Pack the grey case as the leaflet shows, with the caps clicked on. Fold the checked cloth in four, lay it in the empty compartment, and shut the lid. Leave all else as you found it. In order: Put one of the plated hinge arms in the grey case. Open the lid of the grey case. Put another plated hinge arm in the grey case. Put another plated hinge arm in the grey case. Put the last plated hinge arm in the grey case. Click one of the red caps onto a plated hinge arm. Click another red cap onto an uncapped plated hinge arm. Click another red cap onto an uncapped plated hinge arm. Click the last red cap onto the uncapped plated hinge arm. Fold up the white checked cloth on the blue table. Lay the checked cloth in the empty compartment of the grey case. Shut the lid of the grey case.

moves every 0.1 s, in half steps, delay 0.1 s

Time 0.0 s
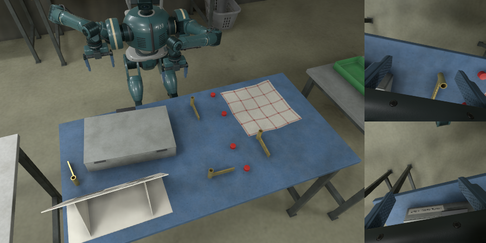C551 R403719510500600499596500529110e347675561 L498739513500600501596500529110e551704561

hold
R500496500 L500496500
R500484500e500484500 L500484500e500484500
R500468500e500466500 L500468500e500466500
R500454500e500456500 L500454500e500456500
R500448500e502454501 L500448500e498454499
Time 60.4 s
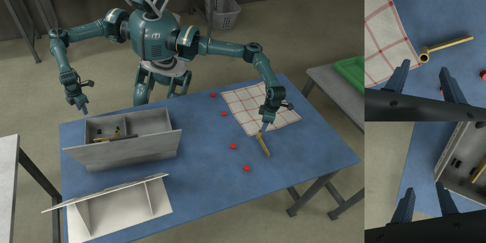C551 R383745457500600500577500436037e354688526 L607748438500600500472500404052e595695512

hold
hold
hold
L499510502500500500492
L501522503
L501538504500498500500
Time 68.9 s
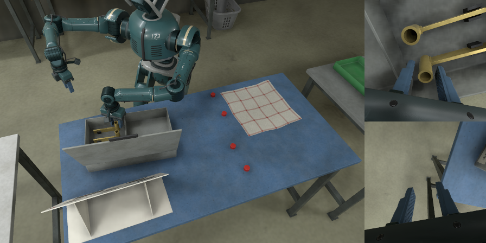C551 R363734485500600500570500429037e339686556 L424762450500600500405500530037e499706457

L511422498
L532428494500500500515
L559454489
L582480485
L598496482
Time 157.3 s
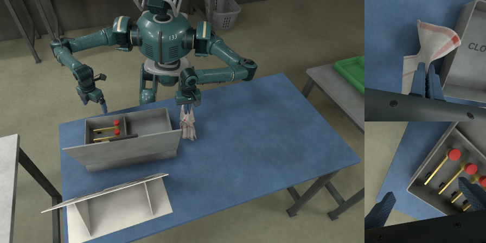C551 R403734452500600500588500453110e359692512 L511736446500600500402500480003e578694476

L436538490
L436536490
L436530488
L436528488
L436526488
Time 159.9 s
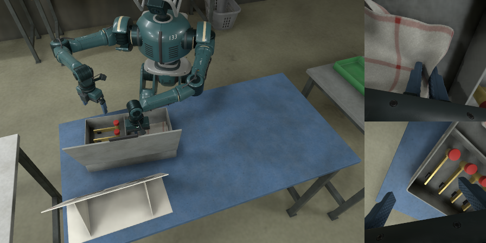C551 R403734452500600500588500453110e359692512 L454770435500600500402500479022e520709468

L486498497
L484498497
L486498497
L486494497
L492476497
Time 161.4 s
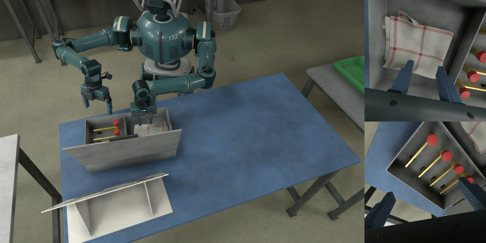C551 R413722437493597479595500467110e368686501 L470740435500600499402500479040e542695465

R548444432469480508500 L608494507
R549444435472480507500 L606494506
R549442433471480504500 L609494505
R549442433471480504500 L609494505
R549444435471480503500 L606494506
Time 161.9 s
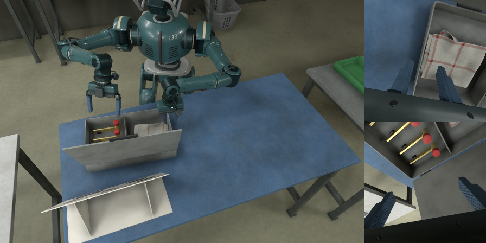C551 R427706419493587452599500486110e379680493 L500738437500600499402500479040e569695471

R551444435470480502500 L606492506
R551442433468478501500 L608492507
R551442435470478500500 L606492506
R551442435471480498500 L602492505
R553440436470480496500 L583494504
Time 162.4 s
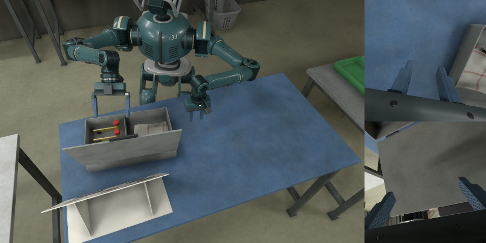C551 R441690401504571430600500506110e389677487 L530736438500600499402500479040e591696484

R551442440472480496500 L558496504
R541454451476484496500 L531498503
R527468467482490496500
R512486483
R504496495496498499500
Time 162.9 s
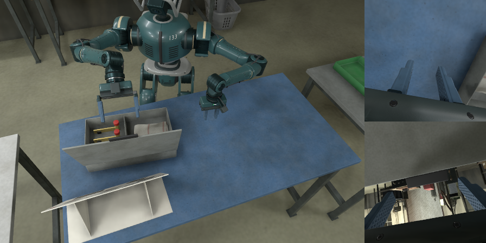C551 R452677388517555418598500520110e396676484 L541735439500600500402500479040e595696489

hold
R498500499500500500500
hold
hold
hold
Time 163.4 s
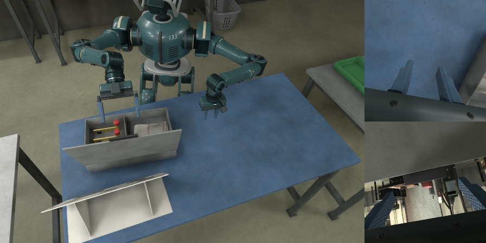C551 R452677388517554418598500521110e396676484 L541735439500600500402500479040e595696489

hold
hold
L502498501
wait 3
R505514474
R507528450
R509534446 L501502498
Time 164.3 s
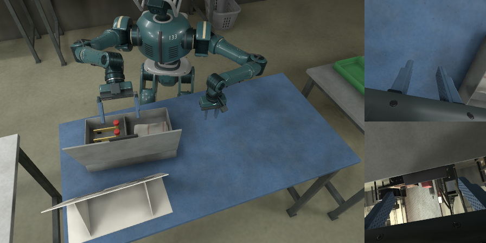C551 R453679384517554418598500521110e400677482 L541735439500600499402500479040e595696489

R508528454
R507522462
R507520469
R504514482
hold
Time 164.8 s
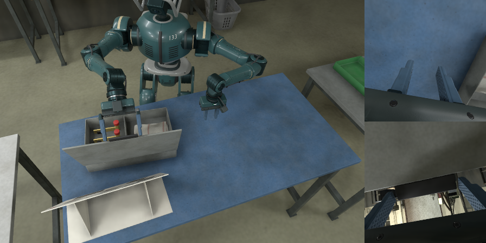C551 R455686373517555418598500521110e409680479 L541735439500600500402500479040e595696489

hold
R500498500500502500460
R500500500500502500460
R500500500500500500460
R498500499500500500460
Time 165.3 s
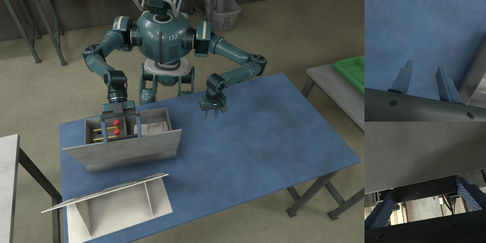C551 R455686373517554418598500520100e409680479 L541735439500600500402500479040e595696489

R498500499500500500490
R498500499500500500490
R498500499500500500490
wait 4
R494494523504500501500
R490490547508500501500
R487488561512500502500
R485492565514502503500
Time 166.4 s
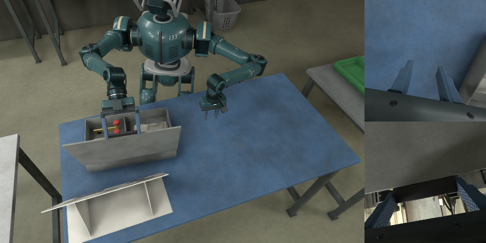C551 R454685379517557419598500521100e402678482 L541735439500600500402500479040e595696489

R485496571516502503500
R483500579518500504500
R483504583518502504500
R482510585518500504500
R482516585518500504500
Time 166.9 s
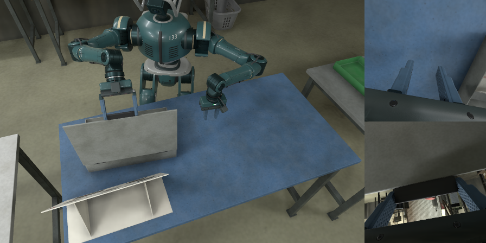C551 R449683400515567427598500519100e389675488 L541735439500600500402500479040e595696489

R483520583520498505500 L500500500
R483526583520500505500
R484530581520500505500
R484536579520500505500
R485540577520500505500
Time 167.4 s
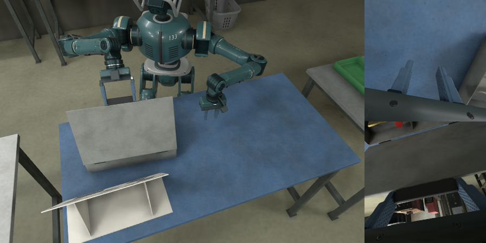C551 R445690423513577438598499520100e378677495 L541735439500600500402500479040e595696489

R486544576520498505500
R487548572517498506500
R488554570517498506500
R488558568519498507500
R490560562519498507500
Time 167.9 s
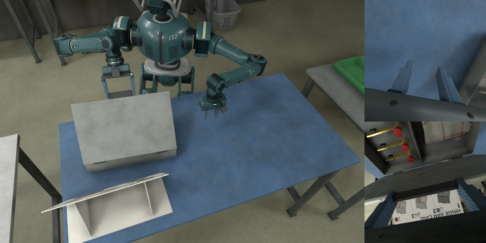C551 R440703443511586450598499520100e370681501 L541735439500600500402500479040e595696489

R491562556518502504500e482516515
R491568554518502504500e485516514
R493572550518500504500e485522512
R495574545518500504500e492526506
R496580541521502506500e493524502
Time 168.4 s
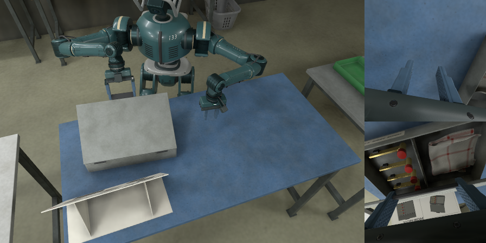C551 R437722457508592462598500520100e364687506 L541735439500600500402500479040e595696489

R497582533520500505500e496526501
R499580527516500503500
R498578523517500506500
R500572517515500505500
R502562511513500505500
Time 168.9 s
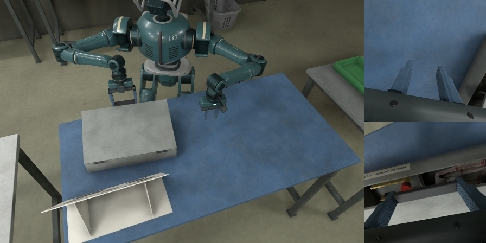C551 R436743465506597476598499520100e363696506 L541735439500600500402500479040e595696489

R501554509513500505500
R502550507511500504500
R502546505511500504500
R502528505
hold
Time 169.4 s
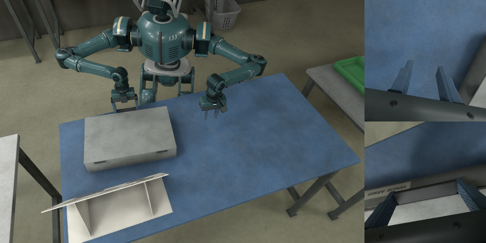C551 R435756467503599484598500520100e365700504 L541735439500600500402500479040e595696489

hold
hold
R503512503504500499514
hold
hold
R501500498
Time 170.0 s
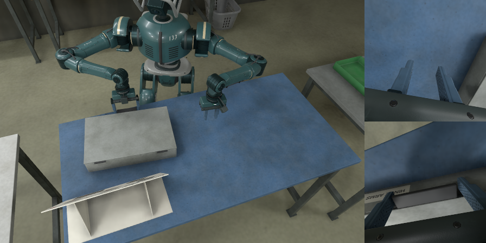C551 R436758467503599486598500520110e365701504 L541735439500600500402500479040e595696489

hold
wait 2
R499480502
R498456506
R498432516502502501500
R499414527506502502500
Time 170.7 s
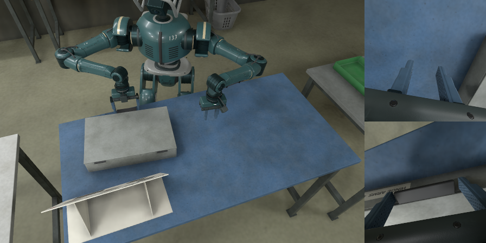C551 R436751468503599486598500520110e364697505 L541735439500600500402500479040e595696489

R500412542512500502500
R502422554516500503500e504454499
R503442550516500503500
R503462539514500503500
R503482522
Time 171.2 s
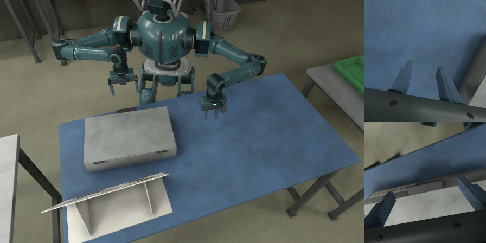C551 R436731480501600497598500520110e365688505 L541735439500600500402500479040e595696489

R502496507504500501500
R499500502
hold
hold
hold
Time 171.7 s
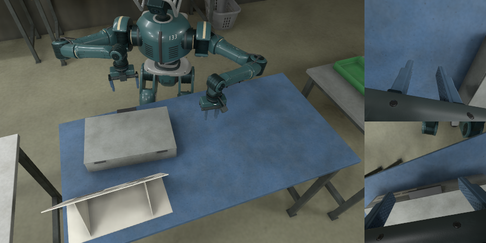C551 R436730482500600500598500520110e365687504 L541735439500600500402500479040e595696489

hold
hold
hold
hold
hold
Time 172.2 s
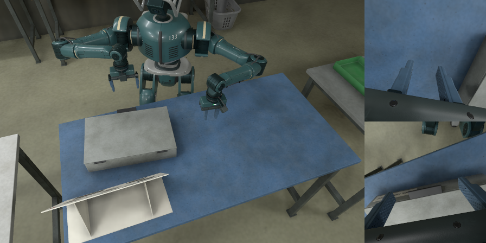C551 R436730482500600500598500520110e365687504 L541735439500600500402500479040e595696489

done
